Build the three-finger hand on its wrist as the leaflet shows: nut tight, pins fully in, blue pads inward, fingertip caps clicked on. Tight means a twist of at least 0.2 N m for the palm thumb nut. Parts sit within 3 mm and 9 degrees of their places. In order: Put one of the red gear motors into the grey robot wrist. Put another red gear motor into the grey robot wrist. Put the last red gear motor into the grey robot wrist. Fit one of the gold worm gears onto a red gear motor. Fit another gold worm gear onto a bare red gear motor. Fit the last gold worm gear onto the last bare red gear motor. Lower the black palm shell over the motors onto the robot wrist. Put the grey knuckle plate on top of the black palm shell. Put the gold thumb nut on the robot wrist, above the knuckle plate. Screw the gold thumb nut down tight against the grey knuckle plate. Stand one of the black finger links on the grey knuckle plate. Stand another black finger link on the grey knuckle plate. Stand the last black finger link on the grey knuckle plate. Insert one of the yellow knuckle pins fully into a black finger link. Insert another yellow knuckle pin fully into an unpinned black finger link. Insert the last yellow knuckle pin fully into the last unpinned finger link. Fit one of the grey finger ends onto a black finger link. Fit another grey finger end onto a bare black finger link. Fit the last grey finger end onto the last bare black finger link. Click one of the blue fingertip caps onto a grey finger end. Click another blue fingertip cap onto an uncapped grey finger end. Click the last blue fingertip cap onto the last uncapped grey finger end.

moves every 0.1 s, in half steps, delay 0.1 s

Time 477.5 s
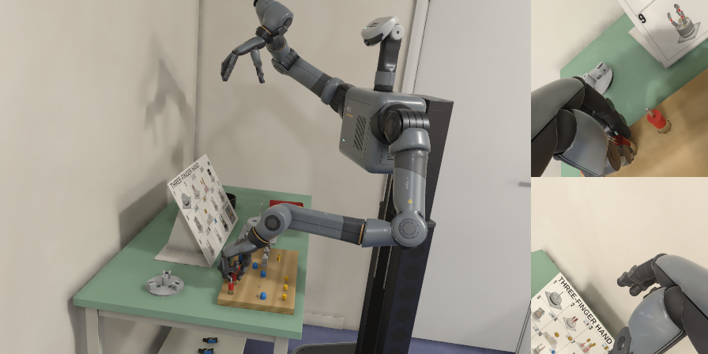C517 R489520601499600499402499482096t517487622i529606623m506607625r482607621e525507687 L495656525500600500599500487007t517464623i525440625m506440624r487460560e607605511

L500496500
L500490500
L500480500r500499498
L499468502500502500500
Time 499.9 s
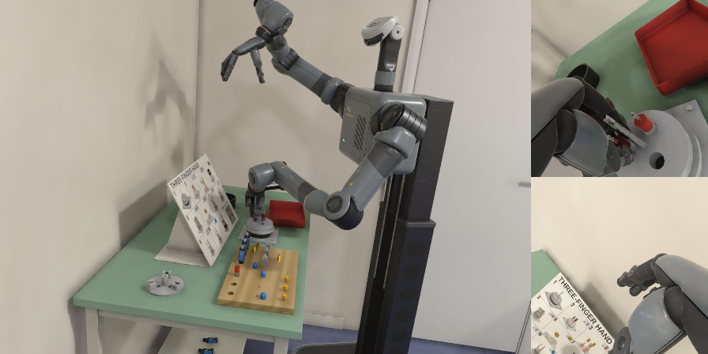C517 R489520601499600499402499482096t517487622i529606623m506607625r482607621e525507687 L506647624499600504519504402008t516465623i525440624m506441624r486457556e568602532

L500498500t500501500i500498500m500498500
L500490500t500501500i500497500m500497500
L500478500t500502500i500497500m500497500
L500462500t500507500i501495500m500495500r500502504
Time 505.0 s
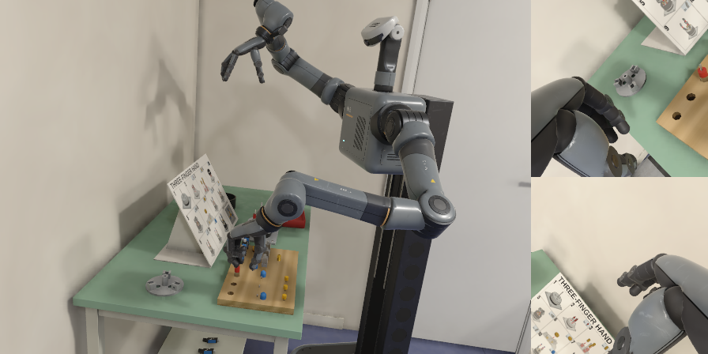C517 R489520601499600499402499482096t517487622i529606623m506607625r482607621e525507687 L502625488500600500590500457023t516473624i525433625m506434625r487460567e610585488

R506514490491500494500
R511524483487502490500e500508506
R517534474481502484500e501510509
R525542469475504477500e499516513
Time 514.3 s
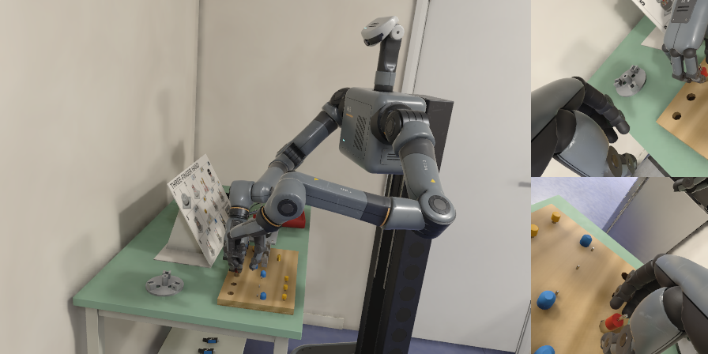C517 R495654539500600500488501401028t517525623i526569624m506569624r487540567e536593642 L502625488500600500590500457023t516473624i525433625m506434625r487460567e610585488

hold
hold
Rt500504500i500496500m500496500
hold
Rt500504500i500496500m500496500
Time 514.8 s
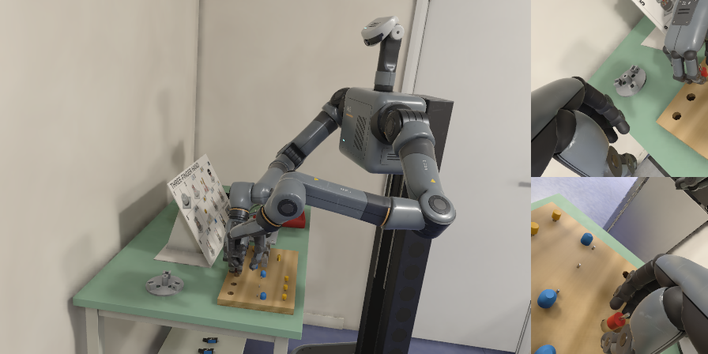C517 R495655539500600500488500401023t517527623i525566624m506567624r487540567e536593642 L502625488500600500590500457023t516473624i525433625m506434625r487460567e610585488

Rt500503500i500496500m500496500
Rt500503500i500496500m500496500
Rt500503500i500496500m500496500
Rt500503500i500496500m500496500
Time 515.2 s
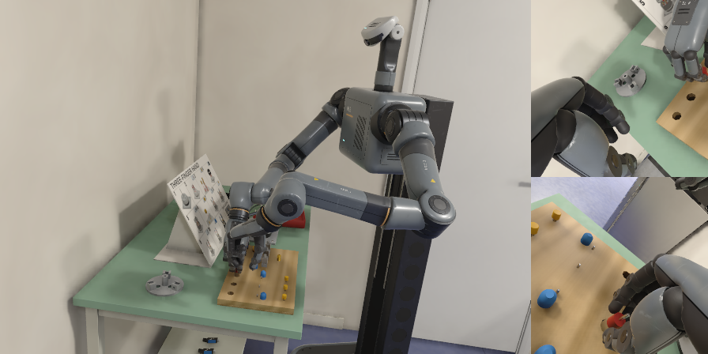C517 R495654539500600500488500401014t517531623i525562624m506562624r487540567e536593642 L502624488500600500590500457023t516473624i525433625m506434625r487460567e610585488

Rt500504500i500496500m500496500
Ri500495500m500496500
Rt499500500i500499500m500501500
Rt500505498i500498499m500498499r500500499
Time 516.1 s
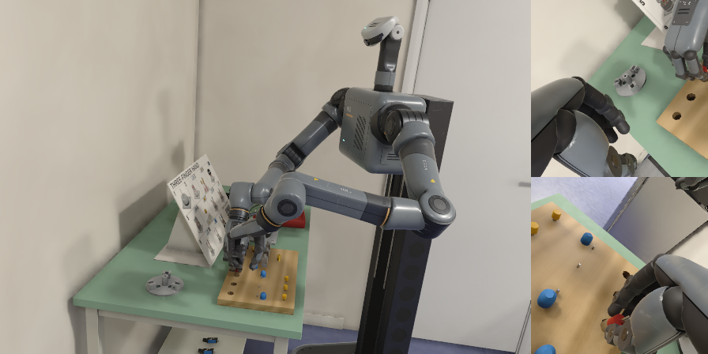C517 R495655539500600500488500401008t517534623i525559624m506559624r487540564e536593642 L502625488500600500590500457023t516473624i525433625m506434625r487460567e610585488

Rt501509498m500495498r500500497
hold
Rt501510497i500495498r500500497
R500498500m500494498
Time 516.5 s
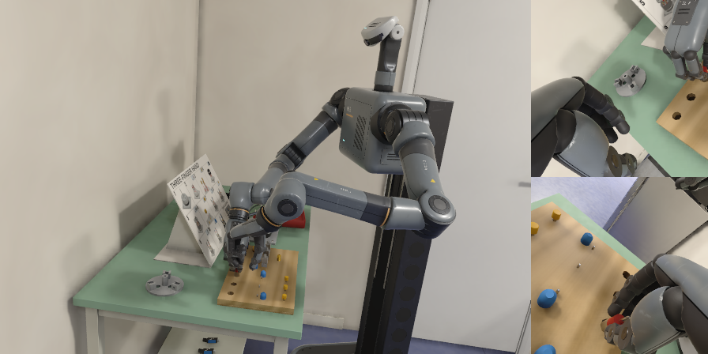C517 R495655539500600500488500401008t517535623i525559624m506559624r487540560e536593642 L502625488500600500590500457023t516473624i525433625m506434625r487460567e610585488

R500492500r500501498
R502480501t501510497i500494499r500501498
R501468503500498500500m500494497
R501456507500492500500t502511496r500501499
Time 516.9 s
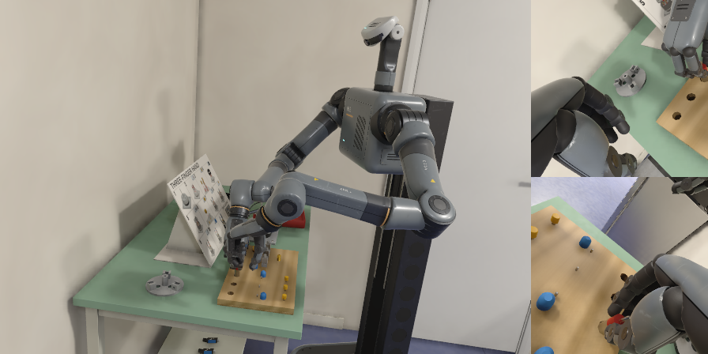C517 R496651539500600500488500401007t517535623i525558625m506559624r487541557e535593643 L502625488500600500590500457023t516473624i525433625m506434625r487460567e610585488

R502442512500484500500i500494498r500502499
R504432523500474500500t502512496m500493497
R508428540502462501500t501513496i499493497
R512438556502452501500
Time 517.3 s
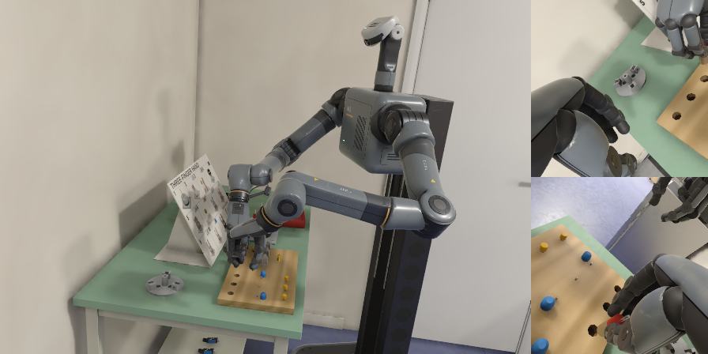C517 R497637544499600501507501400007t517535623i525558624m506559624r486543556e530589649 L502625488500600500590500457023t516473624i525433625m506434625r487460567e610585488

R515450571503446499500
R520466585503442499500
R520480596503440499500
R521488603503440499500
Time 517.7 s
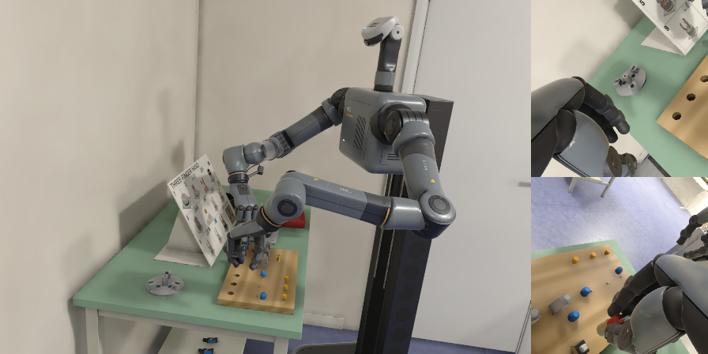C517 R500629562498600501546502411007t517535623i524558624m506559624r486543556e526584660 L502625488500600500590500457023t516473624i525433625m506434625r487460567e610585488

R523492604502440501500
R525494605502440501500
R525494605504440500500
R523494604504440500500
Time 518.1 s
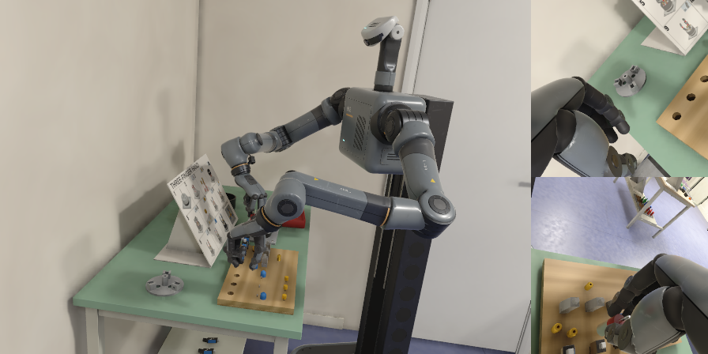C517 R505628584495600501580505440007t517535623i524558624m506559624r486543556e526581673 L502624488500600500590500457023t516473624i525433625m506434625r487460567e610585488

R523494604503442499500
R523494604502442501500
R523494604502442501500
R522494597503444499500
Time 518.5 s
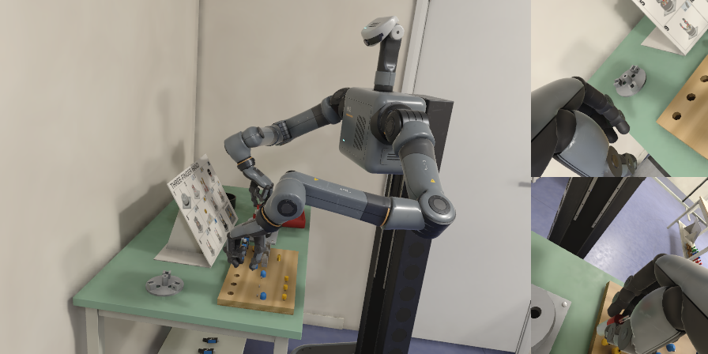C517 R510626606493600499597507478007t517535623i524558624m506559624r486543556e529577685 L502625488500600500590500457023t516473624i525433625m506434625r487460567e610585488

R520496584503452499500e504460549
R515498564503464499500e499454540
R511498543501476498500e500470526
R506498524500486500500
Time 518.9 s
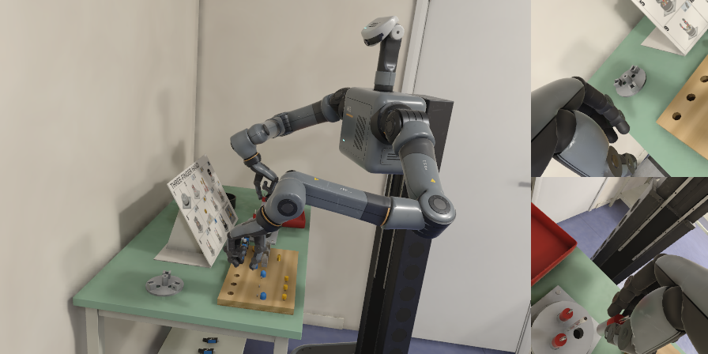C517 R513626620494600498600507506007t517535623i524558624m506559624r486543556e529570694 L502624488500600500590500457023t516473624i525433625m506434625r487460567e610585488

hold
hold
R500500500503500499500
hold
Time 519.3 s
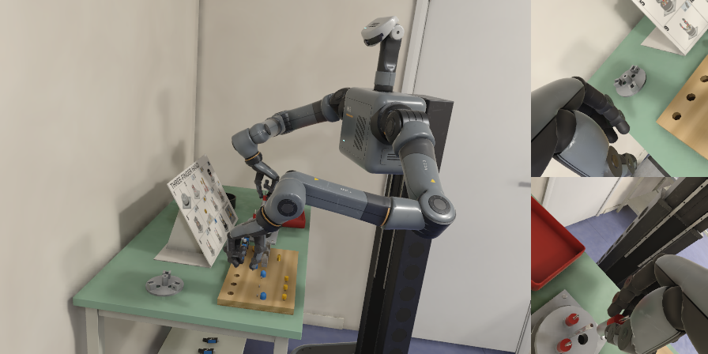C517 R514625621493600499599507509007t517535623i524558624m506559624r486543556e529570694 L502624488500600500590500457023t516473624i525433625m506434625r487460567e610585488

hold
R502506501498500499500
R503514499
R501522498
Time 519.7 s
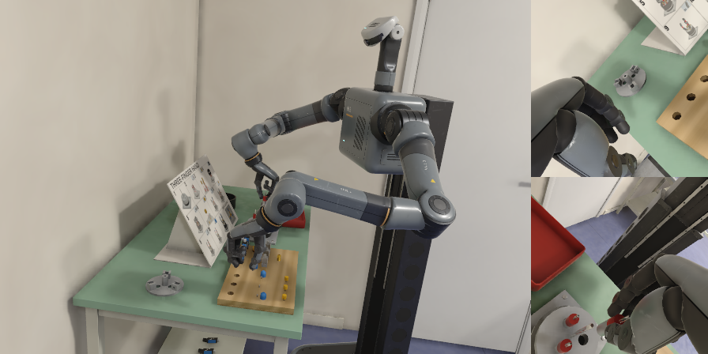C517 R514627621494600498599506509007t517535623i524558624m506559624r486543556e530570694 L502624488500600500590500457023t516473624i525433625m506434625r487460567e610585488

R499530497
R498538499
R498542499
R497538501
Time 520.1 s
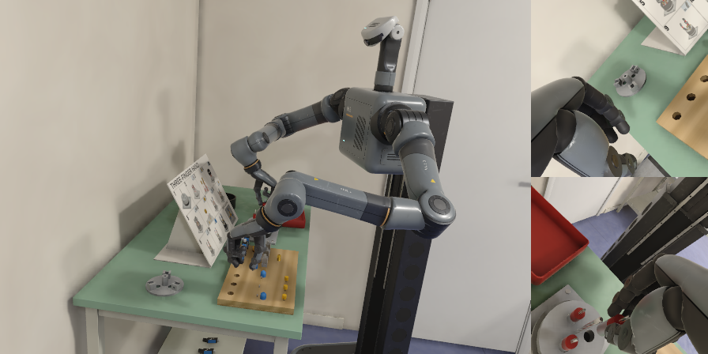C517 R513635621494600498599506509007t517535623i524558624m506559624r486543556e530573693 L502625488500600500590500457023t516473624i525433625m506434625r487460567e610585488

R497530501499500502500
R498520499
R500514500
hold
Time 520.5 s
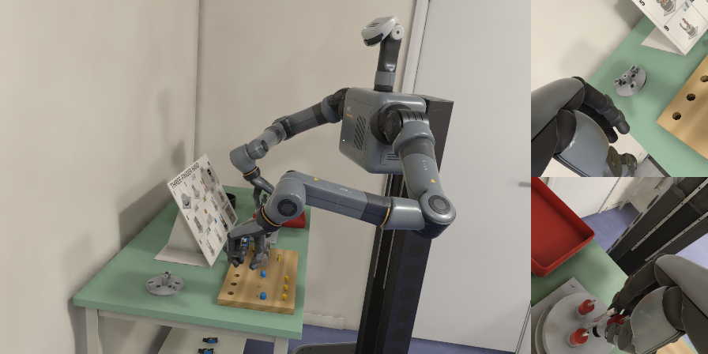C517 R513640621493600498599507509007t517535623i524558624m506559624r486543556e531575692 L502624488500600500590500457023t516473624i525433625m506434625r487460567e610585488

hold
hold
R500502500501500498500
R500506500501500496500
R500508500501500496500
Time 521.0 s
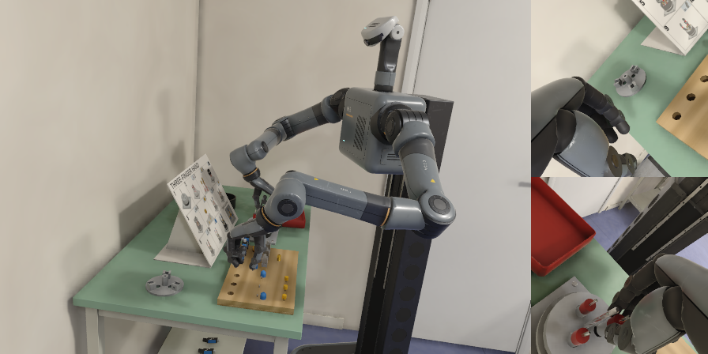C517 R513640621494600498599506509007t517535623i524558624m506559624r486543556e531576691 L502624488500600500590500457023t516473624i525433625m506434625r487460567e610585488

R498506499501500496500
hold
R500500500
hold
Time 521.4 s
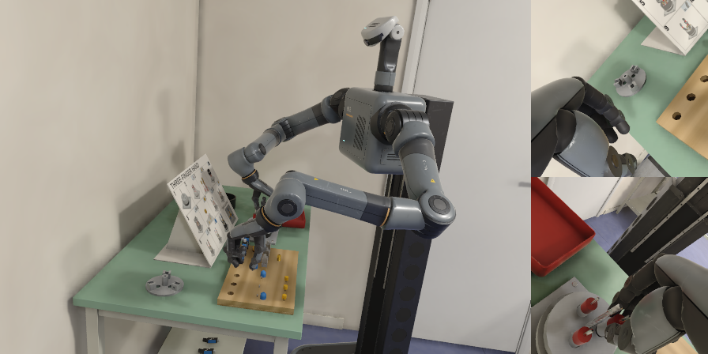C517 R513642621496600499600504509007t517535623i524558624m506559624r486543556e531576691 L502625488500600500590500457023t516473624i525433625m506434625r487460567e610585488

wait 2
R500502500
R500504500
R503504499
R502504501
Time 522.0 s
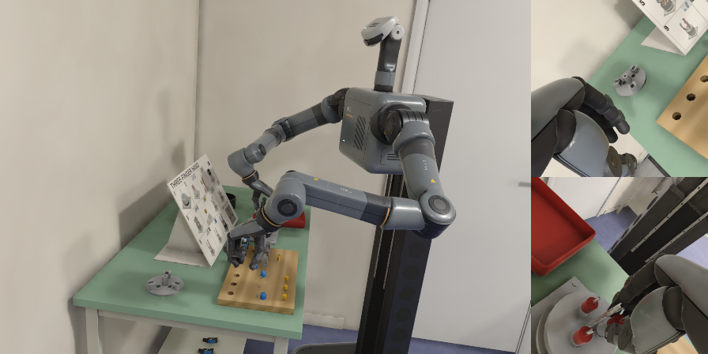C517 R513642620496600499600504509007t517535623i524558624m506559624r486543556e531576690 L502624488500600500590500457023t516473624i525433625m506434625r487460567e610585488

R500506500
hold
hold
hold
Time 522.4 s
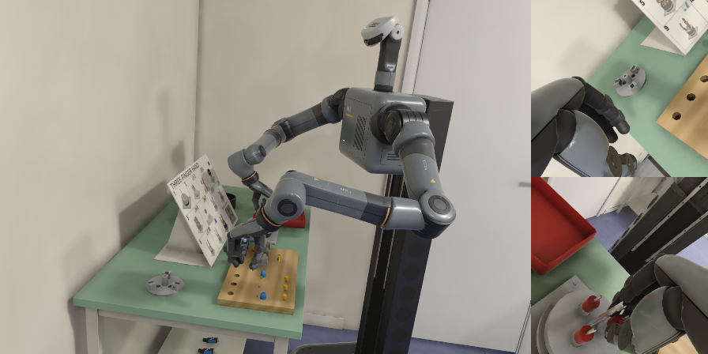C517 R513643620496600499600504509007t517535623i524558624m506559624r486543556e531577690 L502625488500600500590500457023t516473624i525433625m506434625r487460567e610585488

R500506500
R500512500
R502514501
R502514501
hold
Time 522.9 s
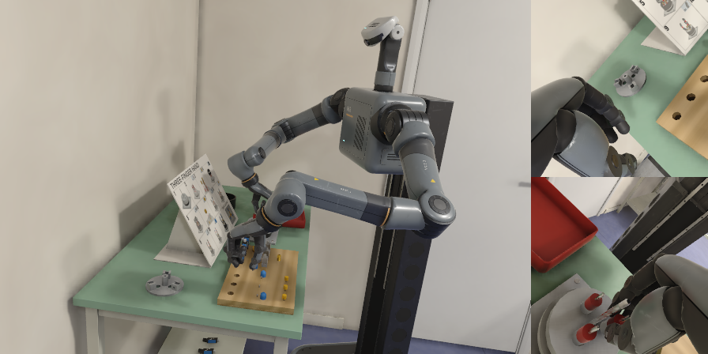C517 R513645621496600499600504509007t517535623i524558624m506559624r486543556e531578690 L502624488500600500590500457023t516473624i525433625m506434625r487460567e610585488

hold
hold
Rt502509497i500495498m500494497
Rt501503499i500498499m500498499
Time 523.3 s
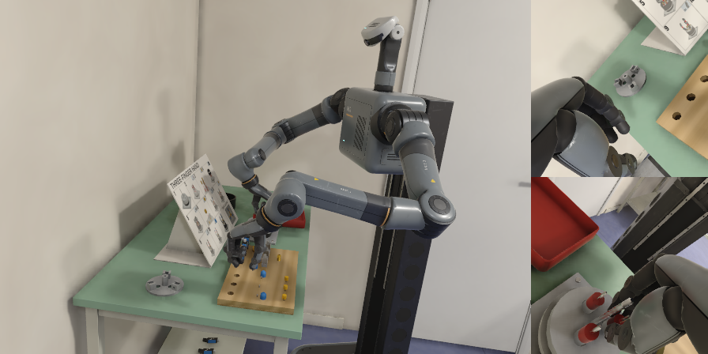C517 R513646621496600499600504509007t517535623i525558624m506559624r486543556e531578690 L502624488500600500590500457023t516473624i525433625m506434625r487460567e610585488

Rt500499500i500501500m500501500
R500498500i500501500m500502500
R500490500t500499500i500502500m500502500
R498478499t500498500i500502500m500502500
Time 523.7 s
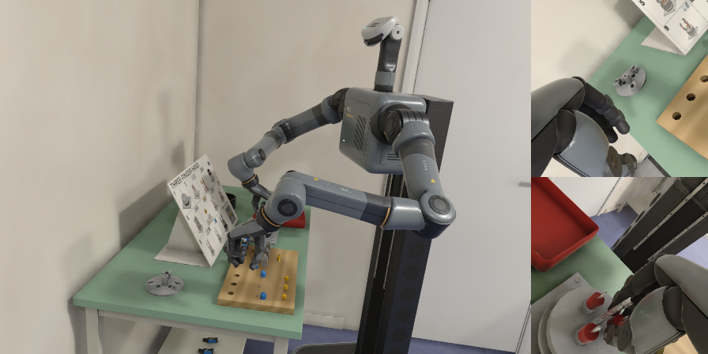C517 R513645621496600499600504509011t517533623i525560624m506561624r486543556e531577690 L502625488500600500590500457023t516473624i525433625m506434625r487460567e610585488

R500462500t500495500i501506500m500506500r500499502
R500452500r500498506
R499458502501500498500r500497506
R500472500t500498500r500498507
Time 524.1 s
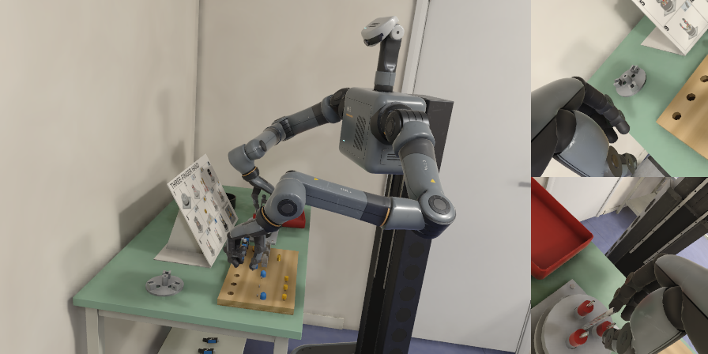C517 R513637621497600499600503509021t517528623i525566624m506566624r487541561e530574691 L502624488500600500590500457023t516473624i525433625m506434625r487460567e610585488

R500486500r500499505
R500496500
Rr500500502
hold
hold
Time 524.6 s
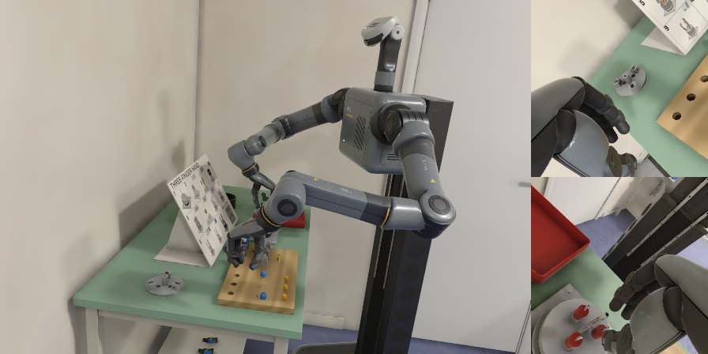C517 R513635621497600499600503509022t517527623i525566624m506567624r487540566e530574691 L502624488500600500590500457023t516473624i525433625m506434625r487460567e610585488

R504502491500504500500
R506504479500512500500
R512508460500522500500
R516510444500530500500
R521512426500538500500
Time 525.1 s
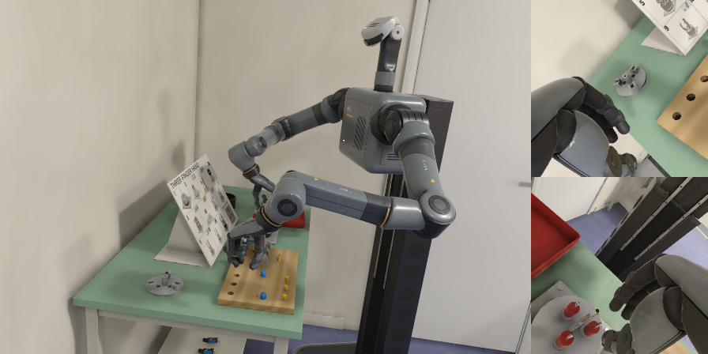C517 R515636614497600500600503497022t517527623i525566624m506567624r487540567e530577688 L502624488500600500590500457023t516473624i525433625m506434625r487460567e610585488

R523514415500546500500
R526516409498550499500
R526516407498552499500
R526516407498552499500
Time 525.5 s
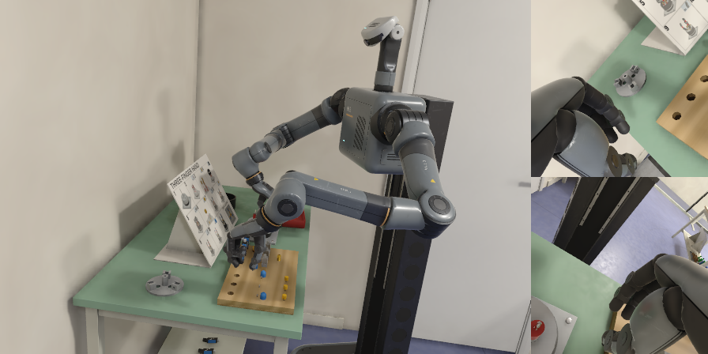C517 R520640596498600501593502464022t517527623i525566624m506567624r487540567e531584681 L502625488500600500590500457023t516473624i525433625m506434625r487460567e610585488

R526516409498552499500e509528467
R524518413497548501500
R521520420497544501500
R519520436497536501500
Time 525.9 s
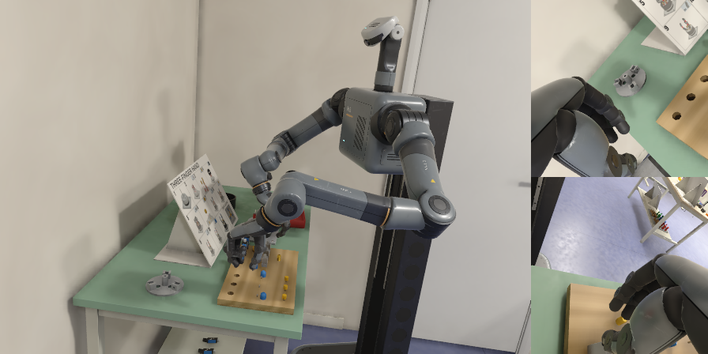C517 R525643577499600501574502433022t517527623i525566624m506567624r487540567e533590673 L502625488500600500590500457023t516473624i525433625m506434625r487460567e610585488

R514518454497526501500
R508516475497516501500
R503512488
R501506496
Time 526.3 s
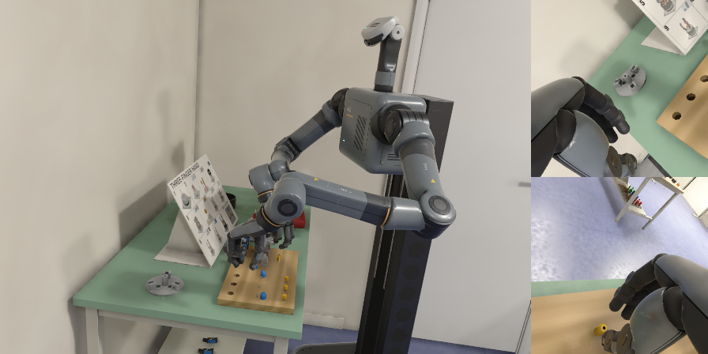C517 R528647568499600501561501421022t517527623i525566624m506567624r487540567e535593670 L502624488500600500590500457023t516473624i525433625m506434625r487460567e610585488

R500502500
hold
hold
hold
R500508500
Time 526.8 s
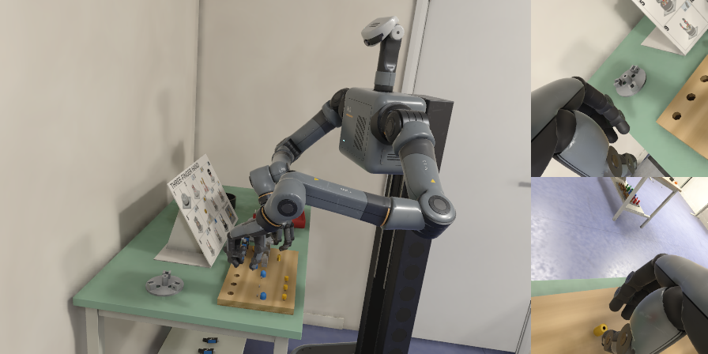C517 R528648568499600500561501421022t517527623i525566624m506567624r487540567e536593670 L502624488500600500590500457023t516473624i525433625m506434625r487460567e610585488

R500520500
R500532500501500498500
R500540500
R500534500
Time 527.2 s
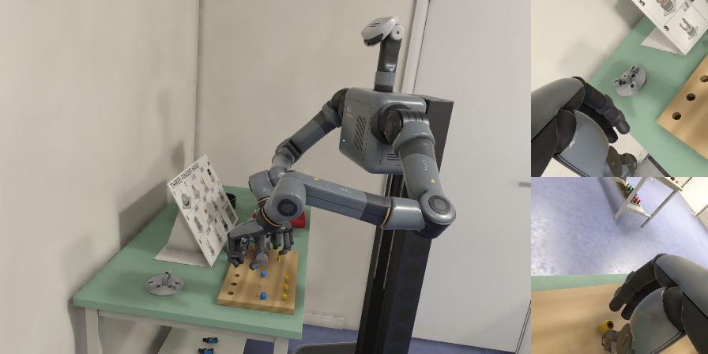C517 R528654568500600501561501421022t517527623i525566624m506567624r487540567e537595668 L502624488500600500590500457023t516473624i525433625m506434625r487460567e610585488

R500522500
R500510500
hold
hold
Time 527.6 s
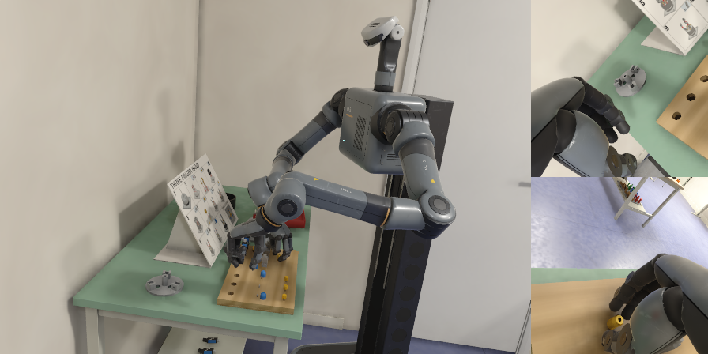C517 R528657568500600500561501421022t517527623i525566624m506567624r487540567e537595668 L502624488500600500590500457023t516473624i525433625m506434625r487460567e610585488

hold
Rt500504500i500496500m500495500
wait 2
Rt500503500i500496500m500495500
hold
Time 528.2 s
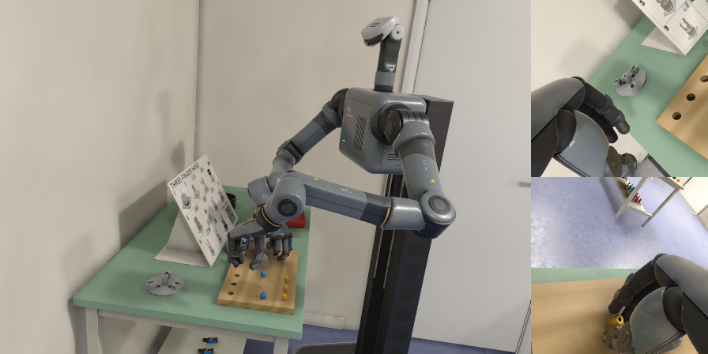C517 R528657568500600500561501421013t517532623i525562624m506561624r487540567e537595668 L502624488500600500590500457023t516473624i525433625m506434625r487460567e610585488

Rt500503500i500496500m500495500
Rt499503500i500496500m500495500
Ri500496500m500495500
Rt500503500i500496500m500495500
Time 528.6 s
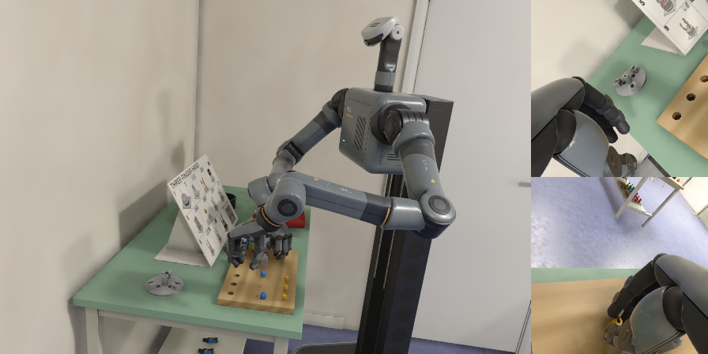C517 R528657568500600500561501421005t517534623i524557625m506555625r487540567e537595668 L502624488500600500590500457023t516473624i525433625m506434625r487460567e610585488

Rt500499500i500501500m500499500
Rt501505498i500499499m500498498r500500499
Rt501510497i500496498m500497497r500500497
Rt501511497m500496498
